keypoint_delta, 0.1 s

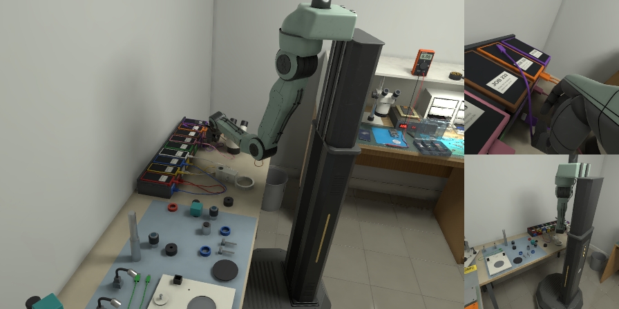R -73 966 1694, -22 97 4, 17 0 99, 4, tips 22 40 128, 24 73 130, 8 53 86, -13 48 79. Base. Camera 1745, 3 52 86, 100 -6 0

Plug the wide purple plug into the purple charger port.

R500501500500499496502499505t500500500i500501500m500500502r500500500 B500500500
